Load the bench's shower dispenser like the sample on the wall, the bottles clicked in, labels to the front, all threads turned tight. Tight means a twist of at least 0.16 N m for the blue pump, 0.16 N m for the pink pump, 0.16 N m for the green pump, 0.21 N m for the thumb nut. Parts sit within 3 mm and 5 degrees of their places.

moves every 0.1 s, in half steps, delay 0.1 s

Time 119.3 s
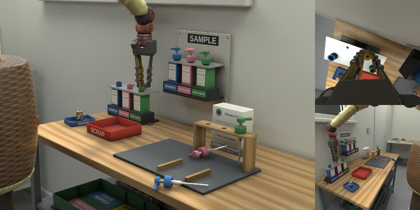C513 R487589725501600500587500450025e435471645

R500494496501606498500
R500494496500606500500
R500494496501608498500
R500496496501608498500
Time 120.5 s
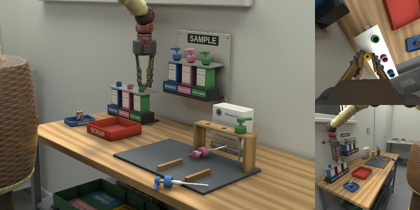C513 R487589725500600500401501484025e435472645

R500494496500536500500
hold
hold
hold
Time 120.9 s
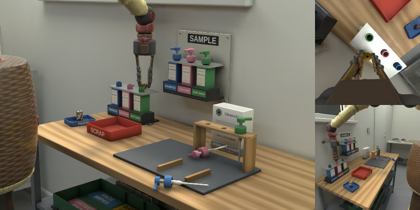C513 R487589725500600500400500500025e435472645

R498494495500498500510
hold
R498492495
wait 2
R498496495500496500500
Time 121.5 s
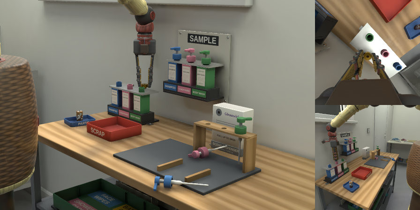C513 R487588725500600500400500499031e435472645

R498500495500476500500
R497500497500450500500
R497498497500422500500
R497496497500404500500
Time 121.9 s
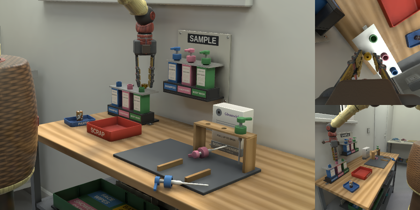C513 R487589725500600500407500464035e435472645

R498494495501396498500
R498494495501394498500
R499496497500394500500
R499496497500394500500
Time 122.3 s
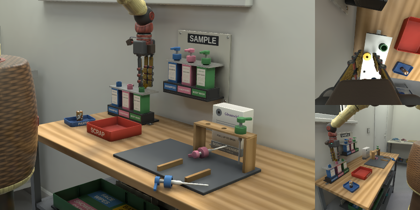C513 R487589725501600500451501413035e434471645

R500496496500392500500
R500494496500392500500
R499494497500394500500
R497494497500394500500
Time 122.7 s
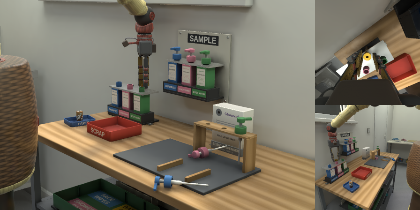C513 R487589725501600501538500408035e434472645

R498496495500394500500
R500496496500394500500
R499496497500394500500
R497496497500394500500
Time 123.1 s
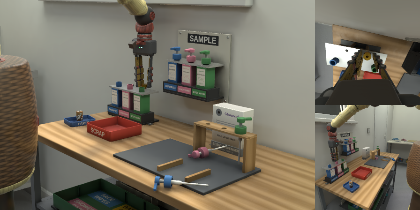C513 R487589725501600501589500454035e435472645

R497496497500394500500
R498496495501396498500
R500494496501412498500
R497492497500436500481
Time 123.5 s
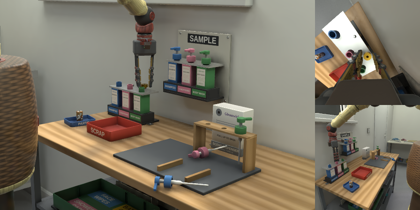C513 R487589725501600501595499530035e434472645

R497494497500466500500
R499498497500488500500
hold
hold
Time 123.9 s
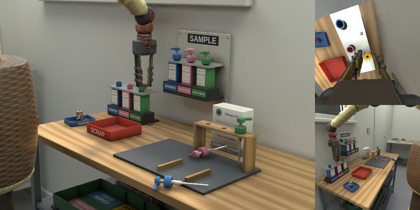C513 R487589725501600500586499551033e434472645

hold
R498496495500504500500
R498496495500526500500
R498496495500550500500
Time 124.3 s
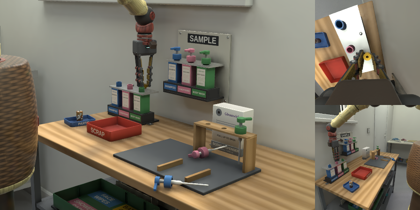C513 R487589725501600500588499548025e434472645

R498496495500576500500
R498496495500596500500
R498496495500606500500
R498496495500608500500
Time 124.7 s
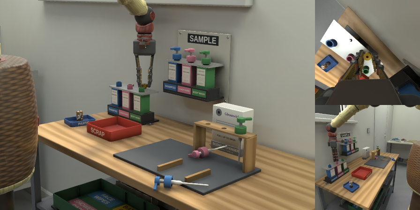C513 R487589725501600500599499488025e434472645

R498496495500606500500
R498496495500606500500
R497496497501606498500
R497496497501606498500
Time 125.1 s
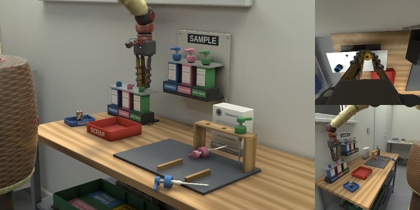C513 R487589725501600500552500415025e434472645

R497496497500608500500
R497496497500608500500
R497496497500606500500
R499496497502606501500
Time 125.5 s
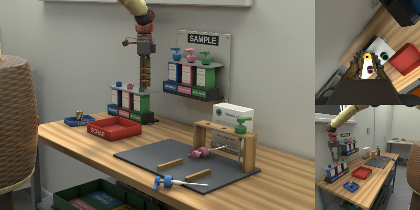C513 R487589725501600500484500401025e434472645

R499496497501606498500
R499496497501606498500
R499496497503608499500
R500496496502604501500
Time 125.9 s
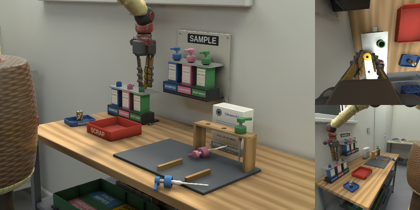C513 R487589725501600500412501452025e434473645

R500496496500586500500
R500496496501564498500
R500496496501536498500
hold
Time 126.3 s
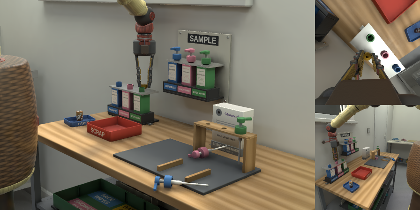C513 R487589725500600500400500499025e434473645

hold
R500494496500500500510
hold
hold
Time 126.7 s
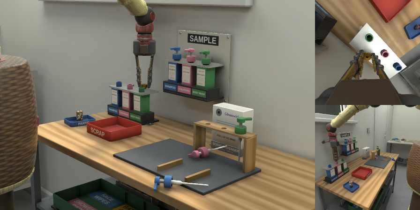C513 R487589725500600500400500500025e435473645

hold
hold
R497494497500496500500
R497496497500474500500
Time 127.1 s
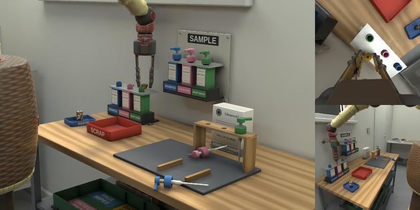C513 R487589725500600500400500499035e435473645

R497498497501450498500
R497498497501424498500
R497494497500404500500
R500494496500394500500
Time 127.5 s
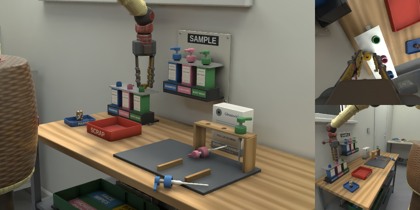C513 R487589725501600500410501456035e434472645

R500496496500392500500
R498496495500394500500
R497496497500394500500
R499496497500394500500
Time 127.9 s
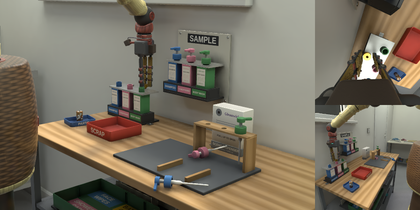C513 R487589725501600500469501405035e434472645

R499496497500394500500
R500496496500394500500
R498494495500394500500
R498494495500394500500
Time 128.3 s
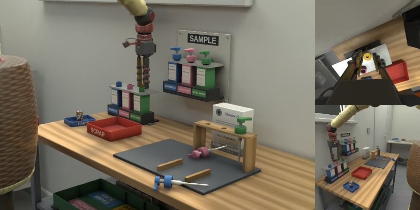C513 R487589725501600501547500412035e434472645

R497496497500392500500
R497498497500392500500
R499496497500394500500
R500494496500394500500
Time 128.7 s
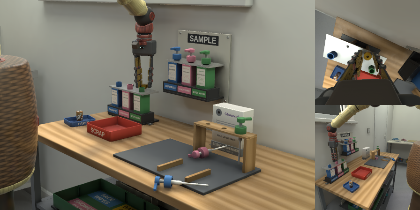C513 R487589725501600501596500474035e434472645

R498496495500396500500
R498494495500414500500
R497494497501436498481
R499494497501464498500
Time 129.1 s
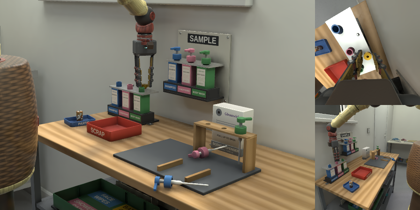C513 R487589725500600500591499542035e434472645

R497498497
hold
hold
hold
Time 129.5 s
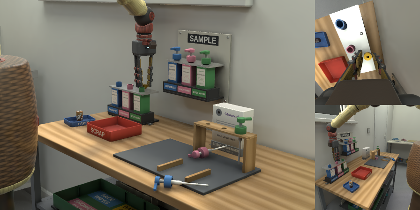C513 R487589725501600501586499551032e434472645

R500494496500504500500
R498494495500524500500
R498494495500550500500
R498494495500578500500
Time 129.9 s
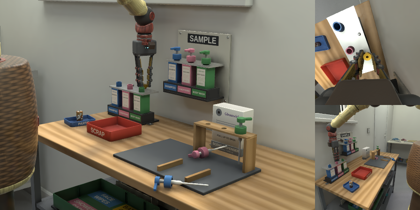C513 R487589725501600501592499539025e434472645

R498494495502598501500
R498494495502604501500
R498496495500606500500
R498496495500608500500
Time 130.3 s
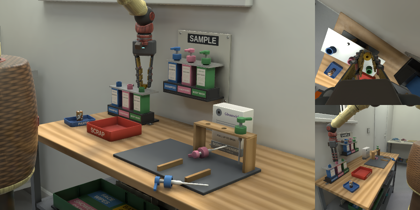C513 R487589725501600501595499469025e434472645

R497496497502608501500
R497496497500606500500
R497496497500606500500
R497496497502606501500
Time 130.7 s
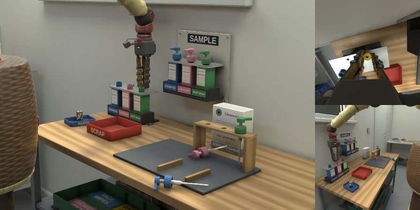C513 R487589725501600500543499410025e434473645

R497496497502606501500
R497496497500608500500
R497496497500608500500
R497496497503606499500
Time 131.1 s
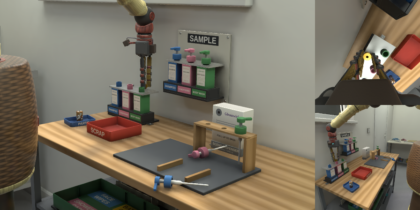C513 R487589725501600500464500407025e434473645

R499496497503606499500
R500496496500606500500
R500496496500604500500
R500496496501588498500
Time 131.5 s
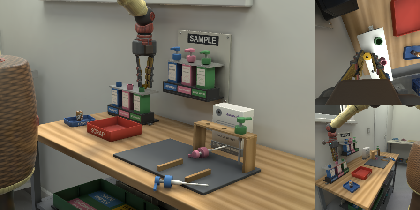C513 R487589725501600500408500460025e434473645

R500494496501564498500
R500494496500536500500
Re506508511
Re507508509
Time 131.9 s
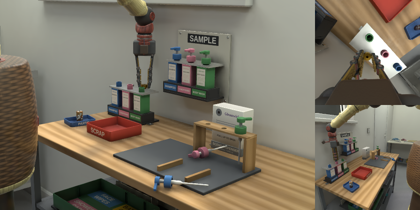C513 R487589725500600500400500500025e434473645

Re507508509
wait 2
R500494496501498498510
R500492496
hold
R500492496500500500500
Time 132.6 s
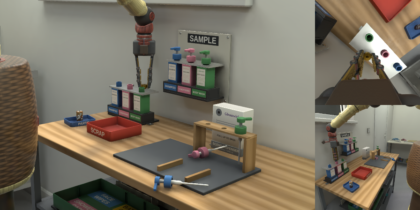C513 R487589725501600500400501500025e434473645

hold
R497496497500496500500
R497498497500474500500
R497498497500448500500
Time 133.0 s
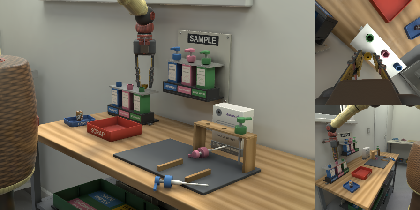C513 R487589725501600500400501499035e434473645

R497498497500422500500
R497496497500404500500
R498496495500396500500
R500494496502394501500
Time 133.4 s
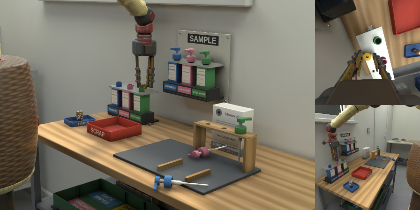C513 R487589725501600500421500439035e434473645

R500494496502394501500
R499494497500394500500
R497496497500394500500
R497496497500394500500
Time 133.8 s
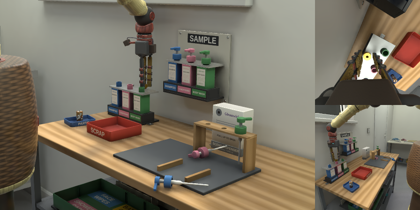C513 R487589725501600500479500402035e434473645

R500496496500394500500
R500496496500392500500
R498496495500392500500
R497496497500394500500
